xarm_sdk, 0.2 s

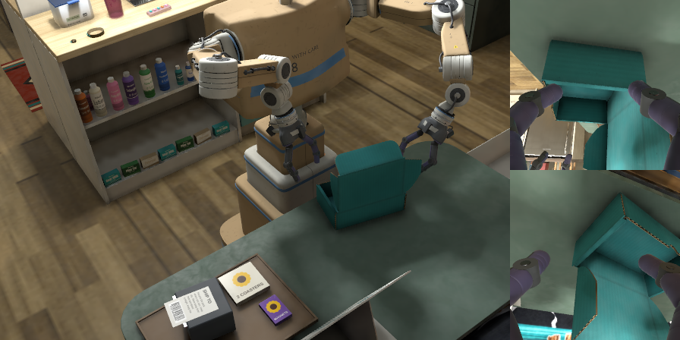R 338 -175 152, 36 11 -93, -31 95 -1, 79, tips 0 -48 146, 0 47 147. L 464 104 100, -10 -59 -80, 99 -8 -6, 59, tips 0 38 146, 0 -37 146. Base. Camera 1357 -910 1196, -67 38 -64, 55 83 -9
right.set_servo_cartesian([338.5, -175.0, 151.9, -179.7, 22.1, -161.9])
right.set_gripper_position(534)
right.move_thumb(0.0, -48.5, 145.8)
right.move_index(0.0, 47.4, 146.5)
left.set_servo_cartesian([464.1, 104.3, 100.0, -175.7, 36.4, 87.8])
left.set_gripper_position(395)
left.move_thumb(0.0, 38.1, 145.9)
left.move_index(0.0, -37.1, 146.4)
base.move(0.0, 0.0, 0.0)

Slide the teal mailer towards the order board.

right.set_servo_cartesian([338.6, -174.7, 150.8, -179.7, 21.9, -161.9])
right.set_gripper_position(537)
right.move_thumb(0.0, -48.7, 145.8)
right.move_index(0.0, 47.8, 146.5)
left.set_servo_cartesian([481.1, 110.6, 67.8, -179.2, 41.2, 76.0])
left.set_gripper_position(429)
left.move_thumb(0.0, 40.2, 146.0)
left.move_index(0.0, -40.0, 146.3)
